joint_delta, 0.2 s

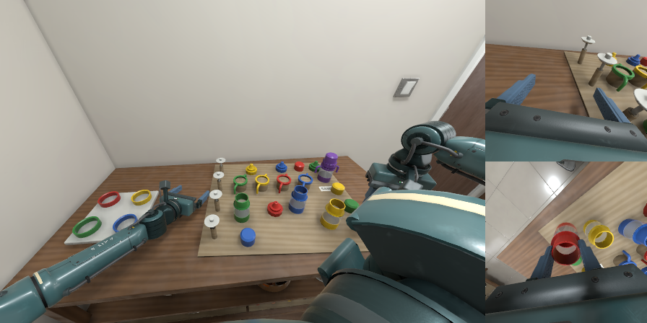R joints 90 135 -84 125 -87 94 -133, 137 -533 981, 1 0 -100, 84 55 1, 45. L joints 65 7 -94 69 -10 -16 -97, 596 -154 879, 63 -72 -31, -75 -66 -1, 110. Torso joints 387. Base. Head -35 34. Camera 102 -50 1334, 68 -47 -56, -57 -82 0

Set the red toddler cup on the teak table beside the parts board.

R489477578567560544597490 L500500500499500501500500 B500500500 E500500
